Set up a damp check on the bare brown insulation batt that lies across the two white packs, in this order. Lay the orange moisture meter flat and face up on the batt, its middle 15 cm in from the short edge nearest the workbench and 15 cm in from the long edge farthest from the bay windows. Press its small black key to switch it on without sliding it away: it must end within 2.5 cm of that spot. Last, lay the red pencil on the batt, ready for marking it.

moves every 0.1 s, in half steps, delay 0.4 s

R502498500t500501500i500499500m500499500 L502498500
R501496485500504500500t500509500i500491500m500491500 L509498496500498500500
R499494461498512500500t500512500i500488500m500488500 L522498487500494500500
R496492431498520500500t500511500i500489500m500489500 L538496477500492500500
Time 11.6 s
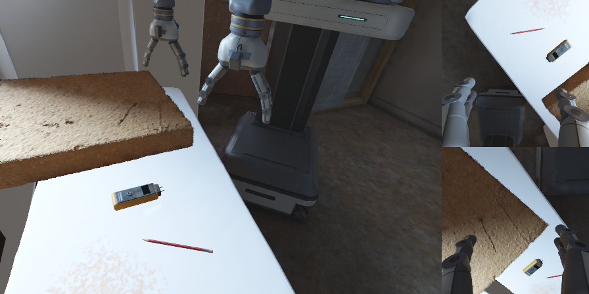C535 R460571457500600500595500469126t500425646i512574647m488574647e481502470 L514559369500600500405500531126t500575645i512426647m488426647e532494387

R495490407498524500500t500508499i500490499m500490499 L549496466500490500500
R493490391499526502500t500507500i500489500m500489500 L557496462500488500500
R492490387497528503500t500506500i500489500m500489500 L560498459500486500500
R492488387496528501500t500506500i500495500m500495500 L561498461500488500500
R494488388496528501500t500507500i500496500m500496500 L560498459500488500500
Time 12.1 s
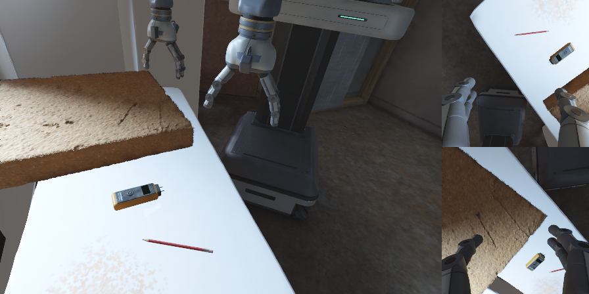C535 R459570448500600499591500460107t500437646i512561647m488561647e480502464 L520559366500600500404500527126t500575645i512426647m488426647e535494385

R494490388498526500500t500500501 L558498460500488500500
R495490390497526503500t500511501i500487500m500487500 L559498462500488500500
R492490389497526503500t500502500i500499500m500499500 L559496462498488500500
R492488389497528503500t500503499i500498500m500498500 L561496461498488500500
R492488389498528500500i500505500m500505500 L558496460500488500500
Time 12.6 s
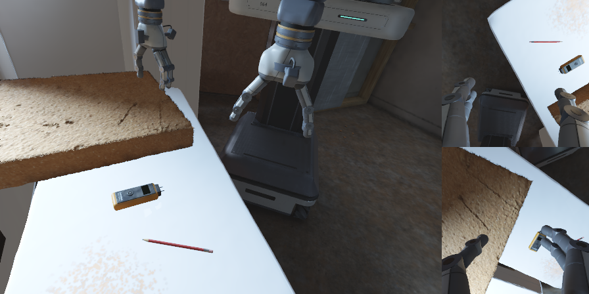C535 R457568419498600498579500439086t500447646i512550647m488550647e476501440 L534559356500600501401500516126t500575645i512426647m488426647e547494377

R495488390498528500500 L558498460500488498500
R494490395497526503500 L555498462500488498500
R494490403497526503500 L554498467500488500500
R496492421497522503500 L543496473500490500500
R498492439499518502500 L532496480500492500500
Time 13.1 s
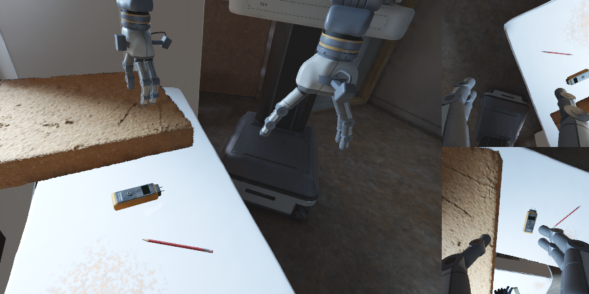C535 R455565391496600498563500422080t500450646i512547647m488547647e473500415 L549559345500600500400500506126t500575645i512426647m488426647e560494368

R500494463498510500500 L520496487
hold
hold
R499496502
hold
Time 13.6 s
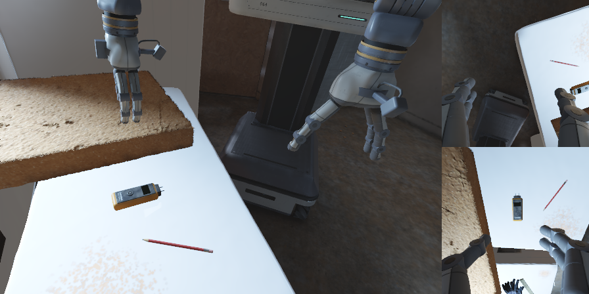C535 R454564370494600497546500411081t500450646i512548647m488548647e472500393 L560559338500600501400500497126t500575645i512426647m488426647e569494361

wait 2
R502494501 L502496501
R503494503
hold
L500496502
hold
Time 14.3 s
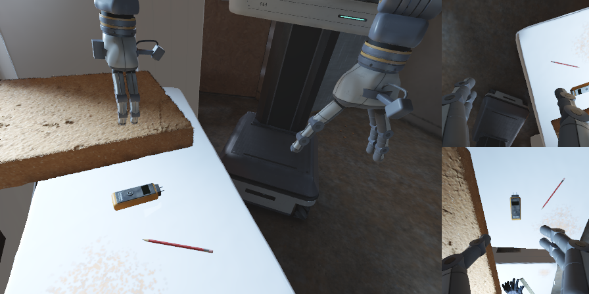C535 R454564369494600497546500411081t500450646i512548647m488548647e471499392 L560559338500600501400500497126t500575645i512426647m488426647e570494360

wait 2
R500504500e500506498 L500504502e498508500
R500514500e500516498 L500514502e498518500
R500526502e500530498 L500526500e500530500
R500534502e502538500 L500536500e500540500
R500544502e502548500 L500546502e500548502
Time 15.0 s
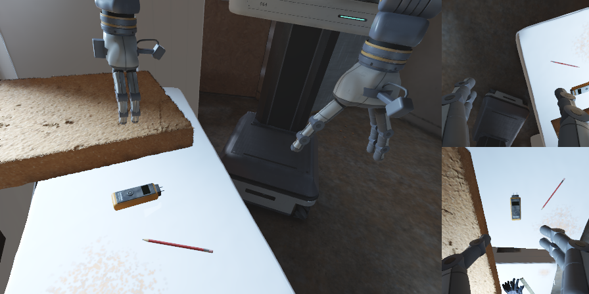C535 R454563369494600497546500411081t500450646i512548647m488548647e471499392 L560559338500600501400500497126t500575645i512426647m488426647e570494361

R500550502e501552498 L502550501e500552502
R500552502e501554498 L502550501e500552502
R500548500e501550498 L502548501e499552502
R500540500e501544498 L500542502e499546502
R502540501e502544500 L500540500e500544502
